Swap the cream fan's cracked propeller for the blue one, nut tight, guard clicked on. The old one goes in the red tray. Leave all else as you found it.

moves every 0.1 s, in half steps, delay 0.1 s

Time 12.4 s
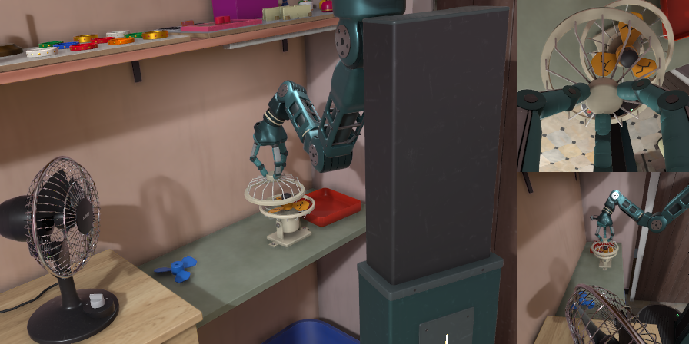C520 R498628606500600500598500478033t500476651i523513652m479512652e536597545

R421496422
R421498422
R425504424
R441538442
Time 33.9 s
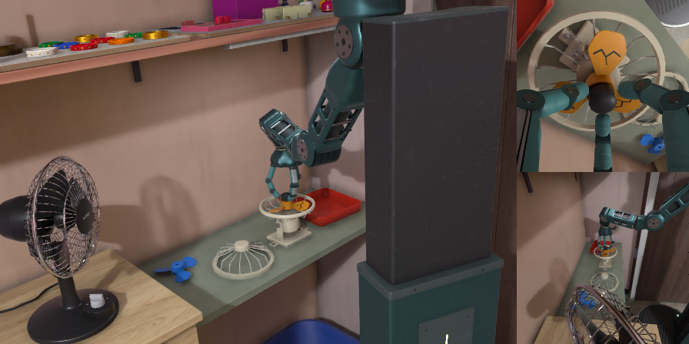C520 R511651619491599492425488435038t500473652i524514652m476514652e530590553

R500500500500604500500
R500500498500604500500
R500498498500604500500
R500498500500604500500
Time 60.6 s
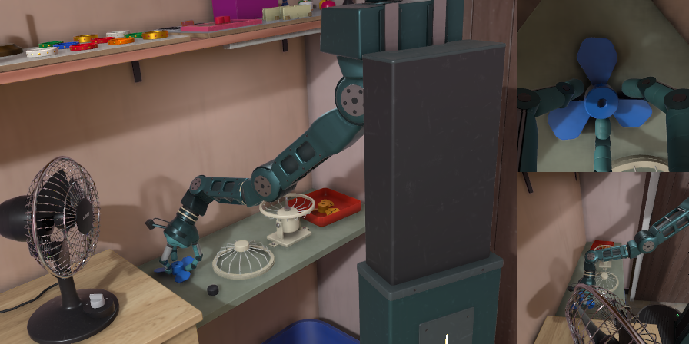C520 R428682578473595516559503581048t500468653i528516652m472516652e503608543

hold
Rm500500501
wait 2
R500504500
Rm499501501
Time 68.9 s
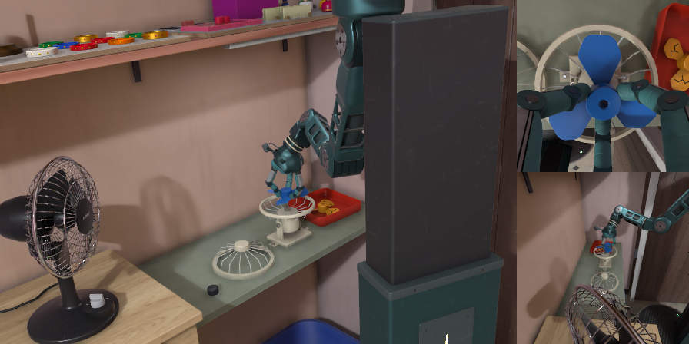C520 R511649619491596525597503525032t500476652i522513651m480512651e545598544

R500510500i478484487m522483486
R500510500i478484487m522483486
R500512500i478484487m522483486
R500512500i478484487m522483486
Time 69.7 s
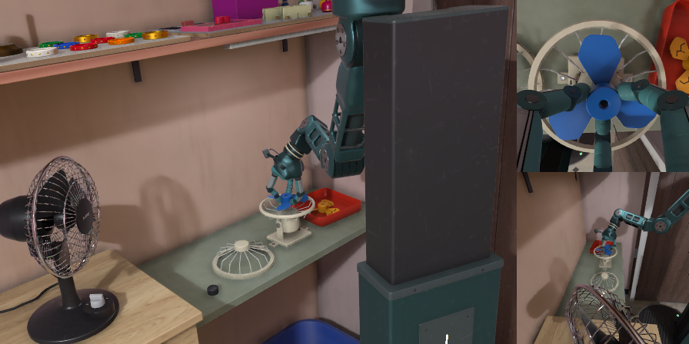C520 R511653619491596525597503525032t500476652i522513651m480512651e545598544

R500510500i478484487m522483486
R500510500i478484487m522483486
R500510500i478484487m522483486
R500508500i478484487m522482486
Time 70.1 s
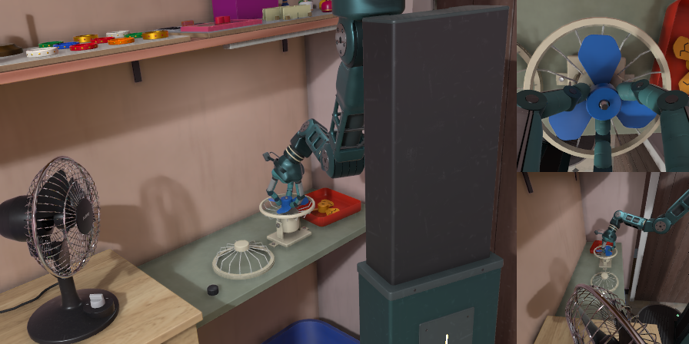C520 R511656619491596525597503525032t500476652i522513651m480512651e545598544

Ri478484487m522482486
Ri478484487m522482486
Ri478484487m522482486
Ri478484487m522482486
Rt500511496i488491495m511491494
Rt500499500i499500500m501500500
R500500500500498500500i501500500m499500500
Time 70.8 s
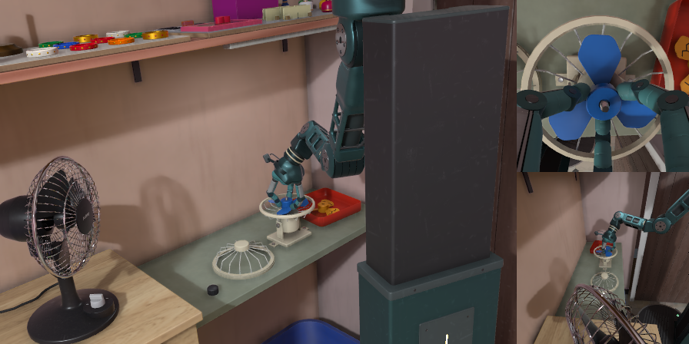C520 R511657619491596525597503525033t500475652i522513652m479512652e545598544

Rt500499500i501501500m499501500
R500500500500498500500t500499500i501501500m499501500
Rt500498500i502501500m498501500
R500496500t500493500i505503500m494503500
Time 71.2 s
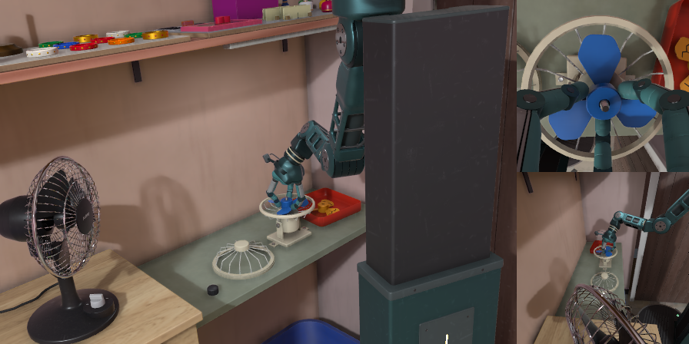C520 R511657619490596525596503527038t500473652i524514652m477513652e545598544

R500490500500502500500i505503500
R498476500500504500500i503502500
R498456498
R488452481499504506500
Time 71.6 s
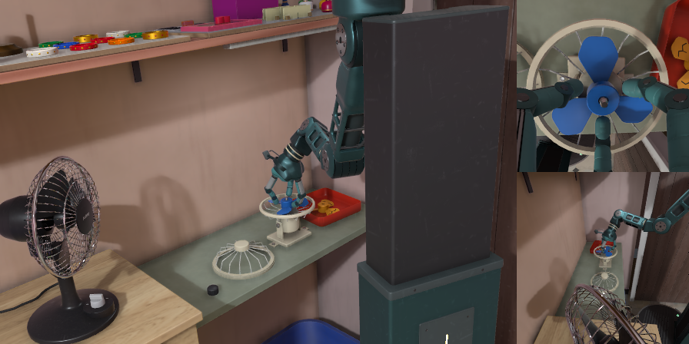C520 R511651619491596525597503525049t500467652i529516652m472516652e545599544

R471466451499506512500
R455488425497508514500
R450510417496508516500
R448524415496508516500
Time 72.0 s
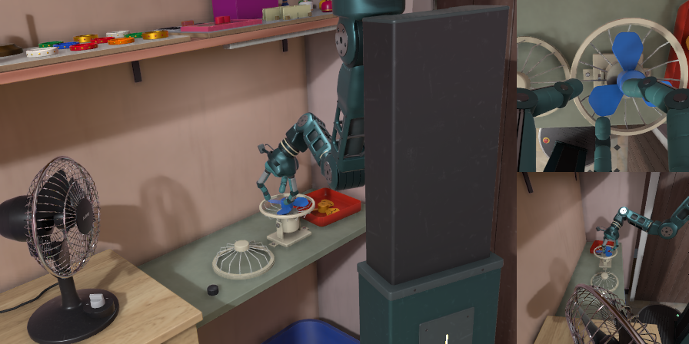C520 R502648605483595524597513520050t500467652i529516652m472516652e545604531

R450530417496508516500
R450530419496508516500
R450530417496508516500
R450530417496508518500
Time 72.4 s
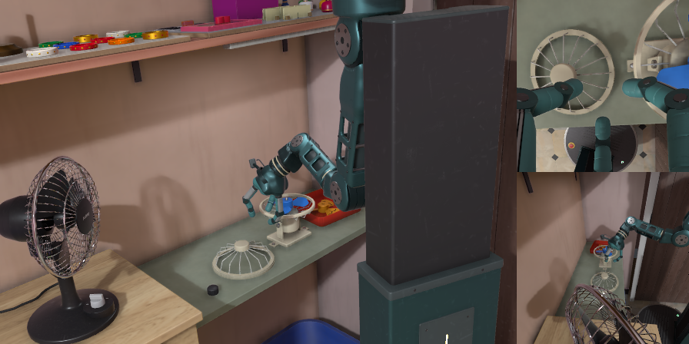C520 R491654586473594523596524513050t500467652i529516652m472516652e548609514

R450530417496508518500
R450530417496508516500
R450530417496508516500
R450530417496508516500
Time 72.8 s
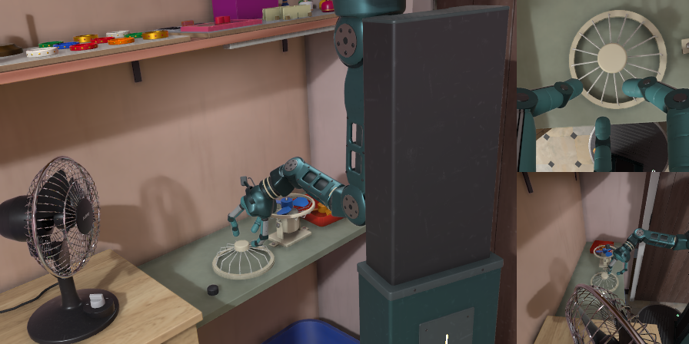C520 R479660568464590522593536506050t500467652i529516652m472516652e553610501

R450528417496508518500
R451528421496508518500
R455528425496508516500
R462522438499506512500
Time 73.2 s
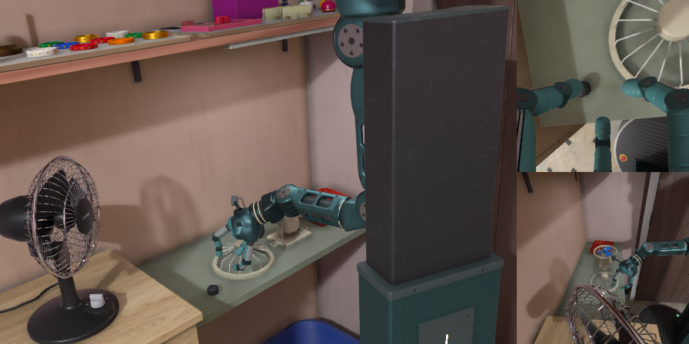C520 R468667550455586523588547499050t500467652i529516652m472516652e559609496

R474514455499504508500
R484508474499502506500
R493504489
hold
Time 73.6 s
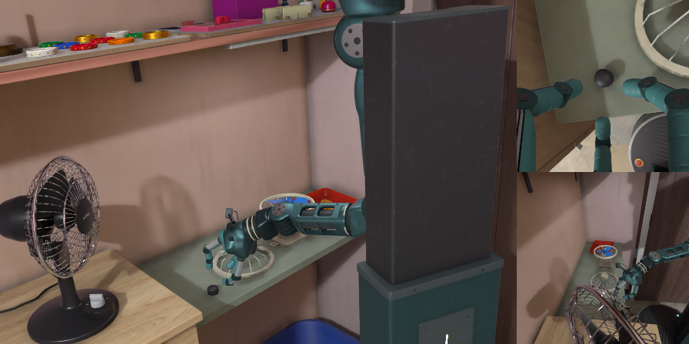C520 R464669544452584524586550497050t500467652i529516652m472516652e561609496

hold
R492506503493502489500t500502500i498499500m501499500
R483512508488502479500m502499500
R479516512487502473500t500509498i489494497m510494497
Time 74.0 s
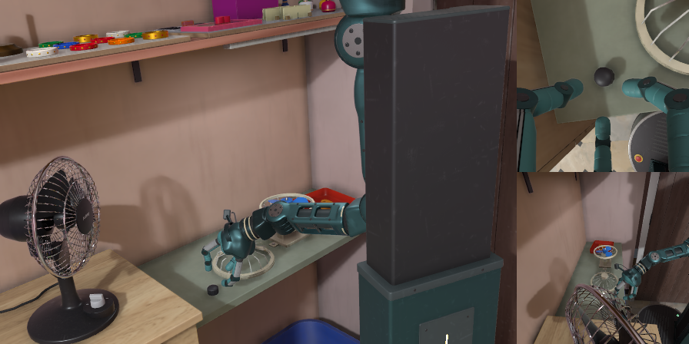C520 R463670544458589520590543495047t500468652i527516652m472516652e557610499

R479520512485504470500t500502500i498499500m502499500
R479520512485504470500t500507498i491495497m508495497
R479518512485504470500t500498501i503502502m497502502
R481518510485504470500t500498501
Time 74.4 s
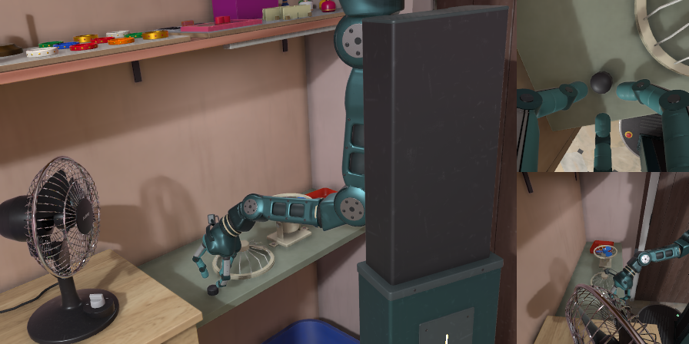C520 R459675546480597510597521489033t500474651i521512650m479512650e544609507

R483520510485504470500
R485524509486502475500
R489528505490502481500
R496526502495502489500
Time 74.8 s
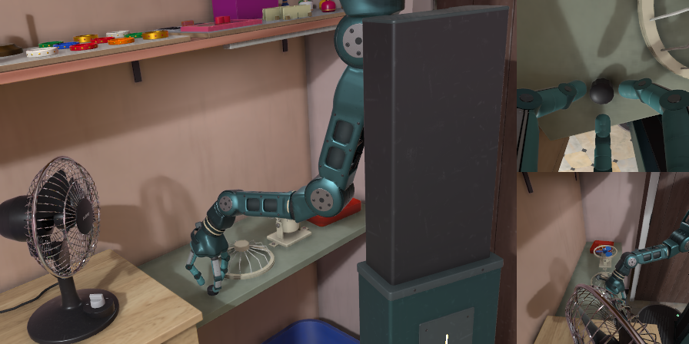C520 R456681548499600500599501485042t500471652i525514653m475515652e530606514

R500520500
R500512498
hold
hold
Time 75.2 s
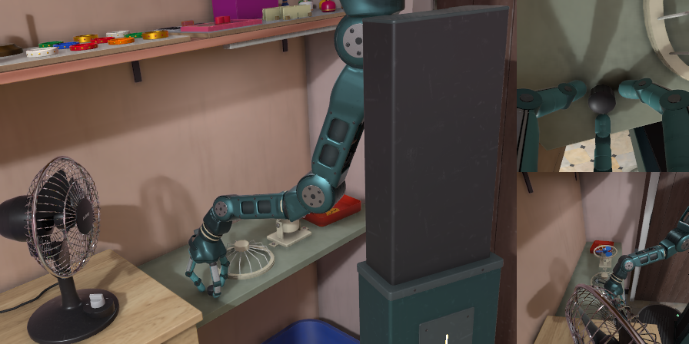C520 R456684548500600500599500485042t500471652i525514653m475515652e528605515

hold
Rt500505500i495497500m504498500
hold
Rm504498500
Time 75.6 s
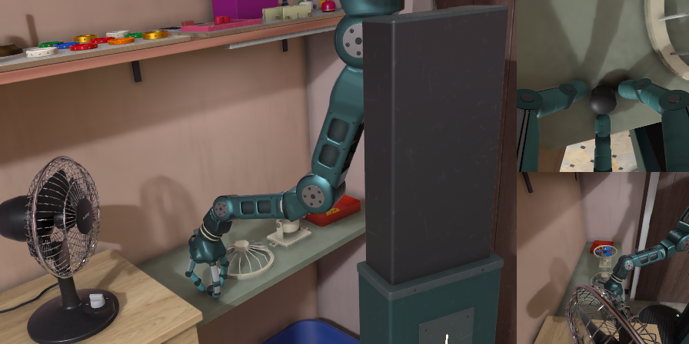C520 R456684548500600500599500485036t500474652i522513653m477513652e528605515

Rt500505500i495497500m504498500
Ri495497500m504498500
Rt500505500i495497500m504498500
Rt500499500i499500500m502499500
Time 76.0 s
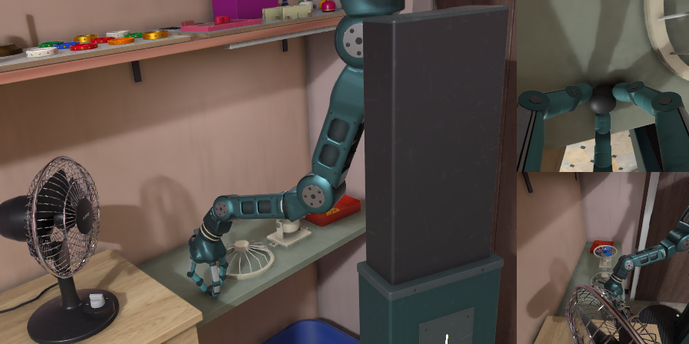C520 R456683548500600500599500485027t500478653i518510653m480512653e528605515

Rt500506498i492495496m508496497
Rt500512494i484491491m515491492
Rt500517492i479488487m520488488
R500492500500496500500
R500478502500490500500
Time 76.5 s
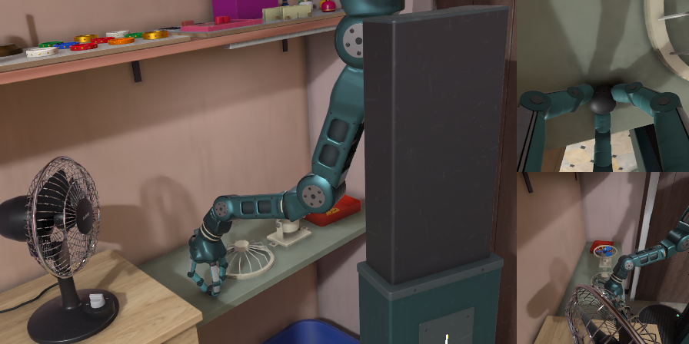C520 R456683548500600500599500485024t500480652i517510652m482511652e529605515

R504472504502468502500i481489489
R509472509506438503500t500510496i487492493m513492494
R513474513510416505500t500511495i486491492m514492493
R514474519517408508500t500513495i484490491m516491492
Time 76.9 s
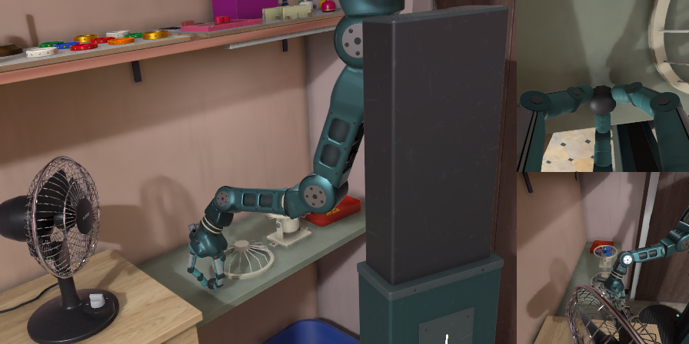C520 R457678549498600503598501519024t500480652i517510652m482511652e530605516

R518476522523408508500t500514493i482489489m518489490
R520480522529410507500t500515493i481489489m519489489
R522480524536412505500
R524480526540414504500
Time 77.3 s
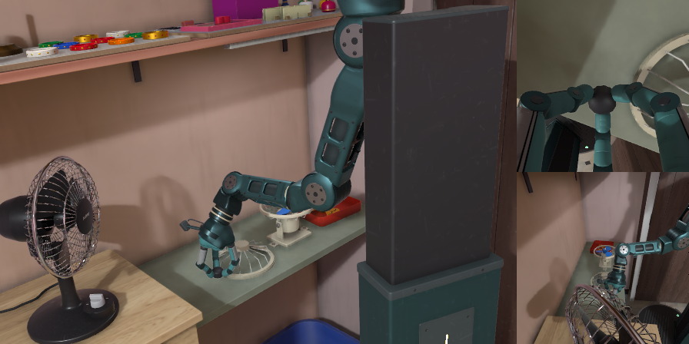C520 R461673554485597517564496577024t500480652i516510652m482510652e533606517

R524482526542414500500
R523482528547416494500
R525480531547418488500t500513494i483490490m517490491
R525480533548420483500t500515493i481488489m519489490
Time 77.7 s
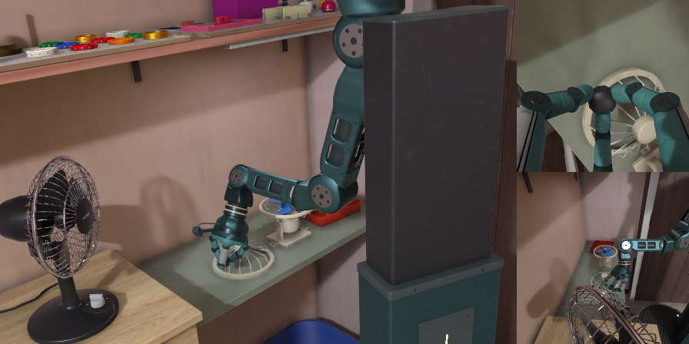C520 R466668561469589534506466594024t500480652i516510652m482510652e536607515

R527480535546422476500t500513494i483490490m517490491
R529478537543422470500t500515493i481488489m519489489
R530478541540422464500
R532476545534420459500
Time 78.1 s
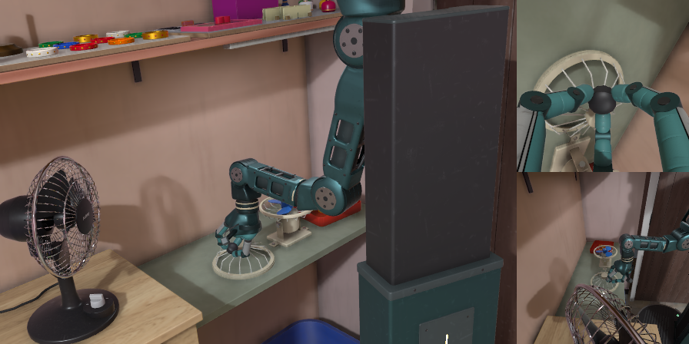C520 R472663569462582542447443563024t500480652i516510652m482510652e536607515

R532474547528420455500
R533474549523422452500
R535474552515420451500
R537474556509418451500
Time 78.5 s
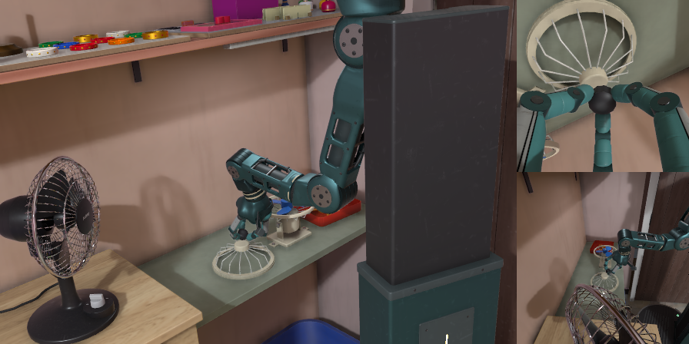C520 R480658579467587536408461508024t500480652i516510652m482510652e533606518

R539474558503418452500
R541472558498416454500
R544470563494414457500
R548472565492412463500
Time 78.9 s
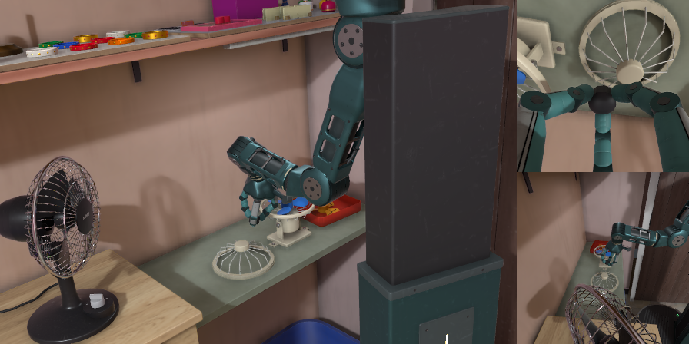C520 R489652591481596519415494448024t500480652i516510652m482510652e531604525

R552472569489410469500
R555472574491410473500
R559474578492412479500
R561480578493414487500
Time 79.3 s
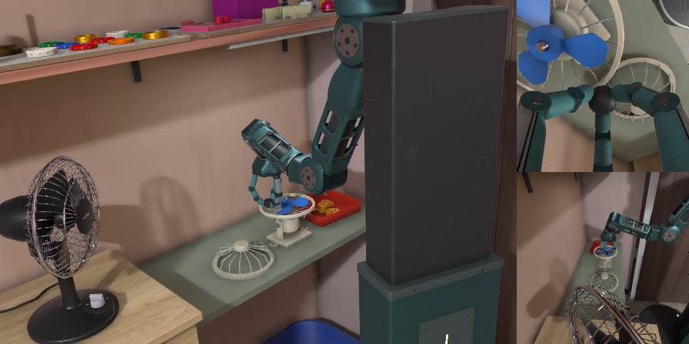C520 R501646607496600504465502406024t500480652i516509652m482510652e533601535

R554492567497428494500
R536512544500452498500
R516520520500474498500
R506512505t500513494i484489491m516490491
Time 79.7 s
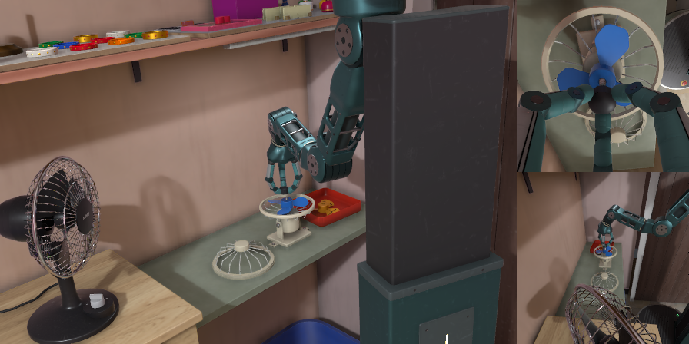C520 R511646619500600499511500401024t500480652i516510652m482510652e537599541

Rt500510495i487491493m512492493
R500500498502500500500i487491493m512492493
Ri487491493m513492493
R500500500i487491494m513492494
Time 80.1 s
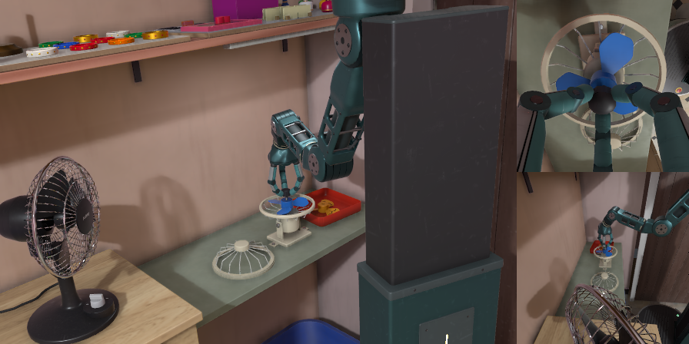C520 R511647619500600500513500401024t500479652i517510652m482511652e537599541

R500502500i487491494m513492494
R502506498i487491493m513492494
R502508498
R500510498
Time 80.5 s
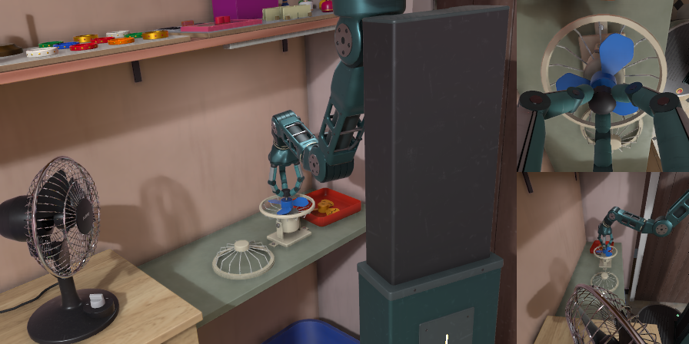C520 R511648619500600500513500401024t500480651i517510652m482511652e538599540

R500512500
R500512500i487491493m513491494
R500508500i487491493m513491494
Rt500511495i486490492m514491492
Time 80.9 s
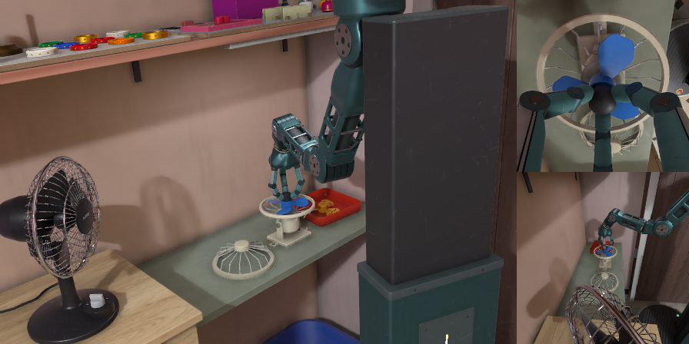C520 R511650619500600500513500401024t500480651i517510652m481511652e538599540

Rt500513495i484489491m516490492
Rt500513494i483489490m517489491
Rt500515493i481488488m519488489
R500502502498508500500i481488488m519488489
R500502502498528500500i482488488m518488489
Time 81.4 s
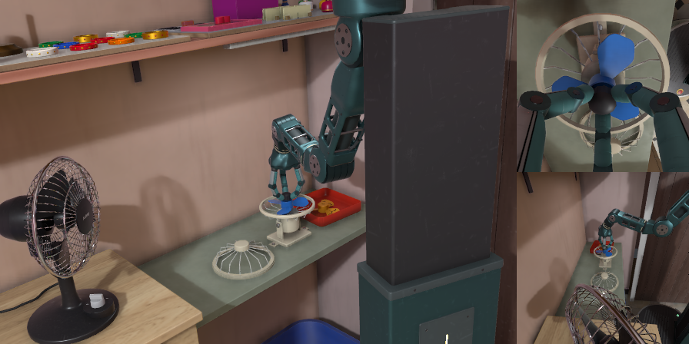C520 R511650619500600500510500401024t500480651i516509652m482511652e537599541

R500502502498554500500i482488489m519488489
R500502502496580502500i482488489m518488489
R500500502494598501500i482488489m518488489
R500500502494604501500i482488489m518488489
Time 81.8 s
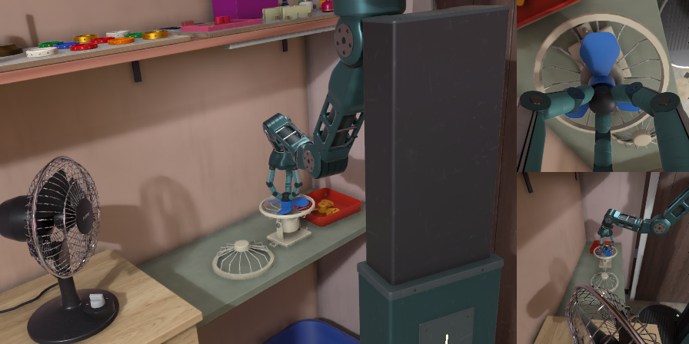C520 R511650619498600497456496410024t500480651i516509652m482511652e532595545

R500500502496604504500i482488489m518488489
R500500502498604504500i481488489m518488490
R500500502498604504500i481488489m518488490
R500500504497604506500i481488489m518488490
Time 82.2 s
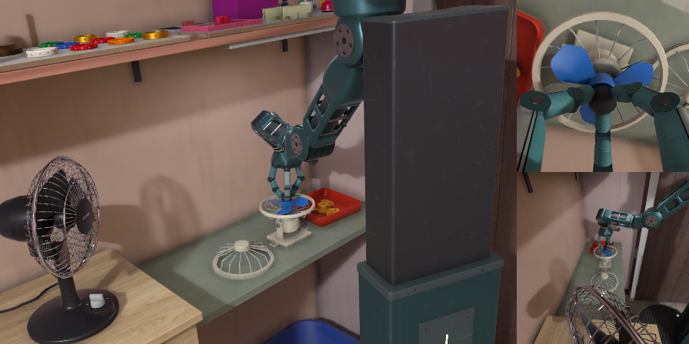C520 R511650619494600498406493467024t500480651i517510652m482511652e527586555

R500500504499604508500i481488489m518488490
R500500502501604506500t500514494i481487489m518488490
R500500502501604506500i481487488m518488489
R500500504501606506500i481487488m519488489
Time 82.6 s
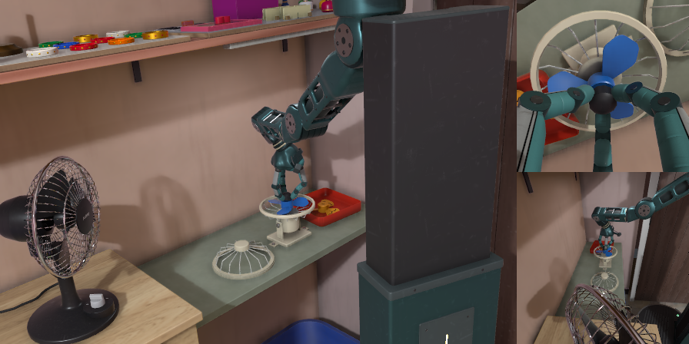C520 R511650619491599505410490543024t500480651i517510652m482511652e526576564

R500500504502606504500i480487488m519488489
R500500504502606504500i480487488m518488489
R500500504502604504500i480487488m518488489
R500500504502604502500i480487488m519488489
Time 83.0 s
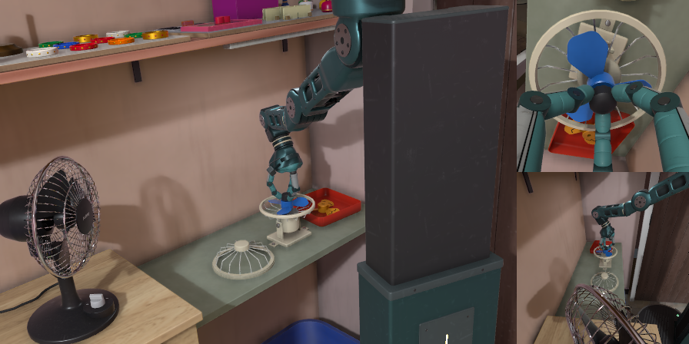C520 R511650619497599511468488594024t500480651i517510652m482510652e528570570

R500500504502606502500i480487488m519488489
R500500504502606504500i480487488m519488489
R500500504502606504500
R500500504502606502500
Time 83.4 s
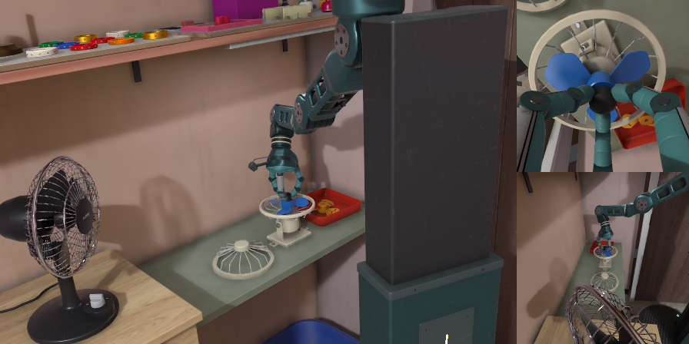C520 R511650619506599510544488589024t500480651i517510652m482510652e533576567

R502500504502606502500
R502498504502606502500
R502498504504604500500
R502500502504604500500
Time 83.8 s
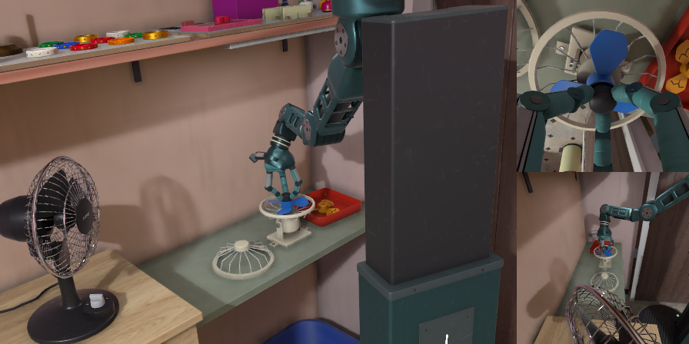C520 R511650619512599503594488532024t500480651i517510652m482510652e537585559

R502498502502606500500i481487488m519489489
R502498502502606500500
R502498502502606500500
R502498502502604500500
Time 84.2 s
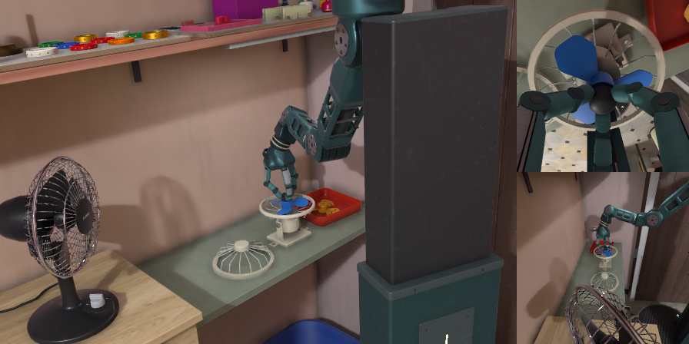C520 R511650619511599493589487455024t500480651i517510652m482510652e538592552

R502498502504594498500
R500498502504574498500
R500498502502550500500
R500498502500524500500
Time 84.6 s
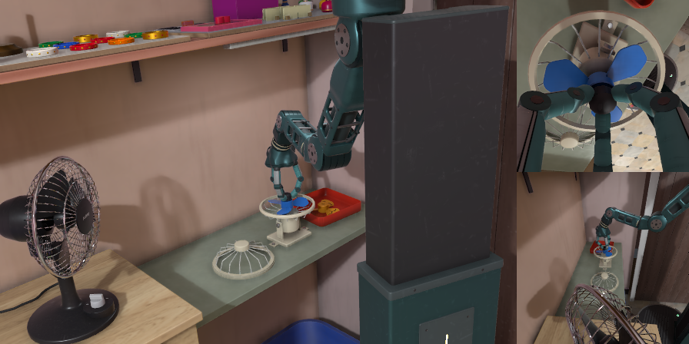C520 R511651619506599490551488415024t500480651i517510652m482511652e537595548

hold
hold
R500498500500498500500t500511495i484490491m516491491
Rt500504498i494496497m506496497
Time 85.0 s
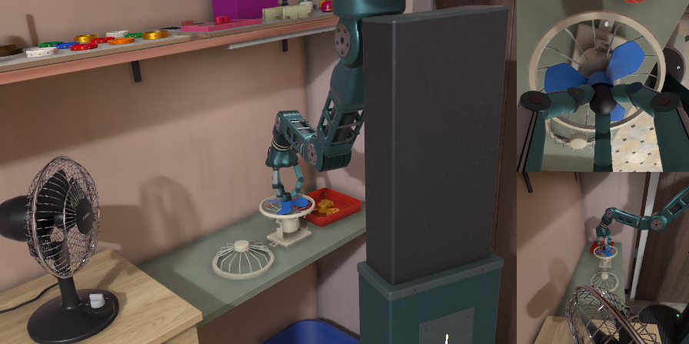C520 R511650619506599490549488414024t500480651i517510652m482511652e537595547

R500498500498498500500t500499500i501500500m499500500
R500498500498494500500t500499500
R498498500500478500500t500498500i501501500m499501500
R498500500500458500500t500498500i502501500m499501500
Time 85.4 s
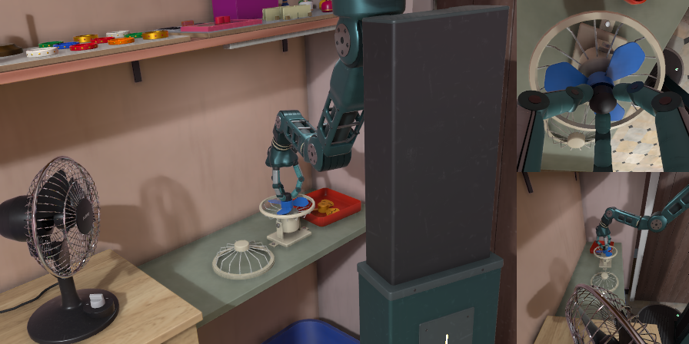C520 R511650619506599490556488418028t500478651i519511653m480512653e538595548

R500500498500430500500t500496500i503502499m497502499
R500500498500406500500t500498500
R500500500500396500500t500498501i504502500m498501500
R500500500500396500500t500498500
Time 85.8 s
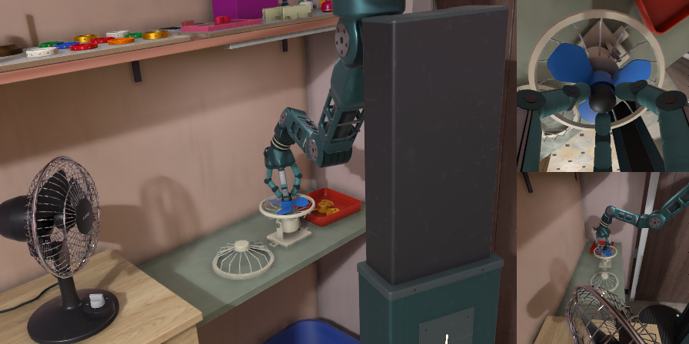C520 R511650619512599496594488467034t500475652i522513652m477513652e539592552

R500500500500396500500t500498501
R500500500500396500500m499500500
R500500500500396500500t500499501
R502500498500396500500t500499500
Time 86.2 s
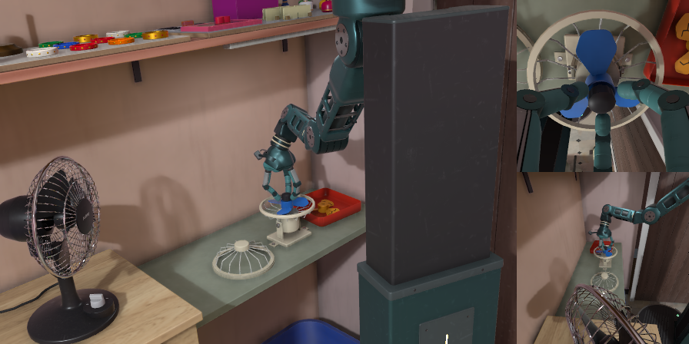C520 R511650619511599506589488543038t500473652i524514653m476514652e537585560

R502500498498396500500
R500500500498396500500
R500498502500396500500
R500498500500396500500
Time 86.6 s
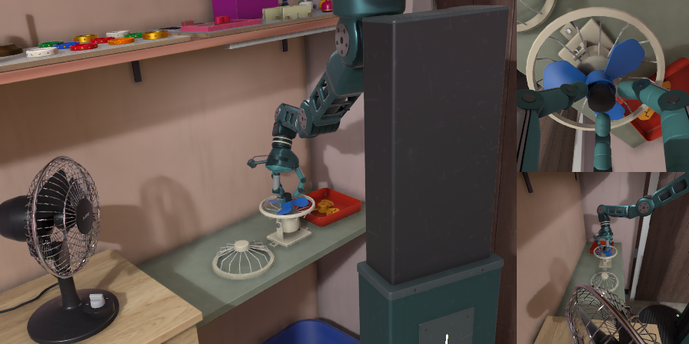C520 R511650619504599512532488594038t500473652i524514653m476514652e533575568

R500498500500396500500
R500498500500396500500
R500500500500396500500
R500500500500396500500
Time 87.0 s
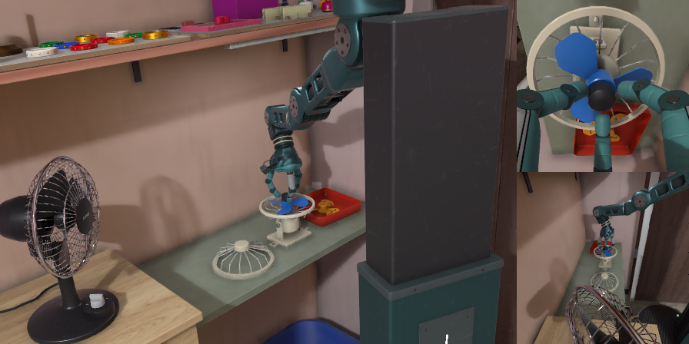C520 R511650619494599511456487589038t500472652i524514653m476514652e528570570

R500500500500394500500
R500500500500396500500
R500500500500396498500
R500500500500396498500
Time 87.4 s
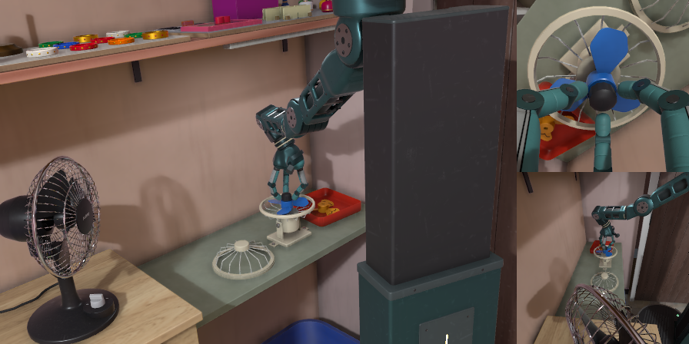C520 R511650620488599504406487531038t500472652i524514653m476514652e527578563

R500500500500396500500
R500500500500394500500
R500500500500396500500
R498500500500396500500
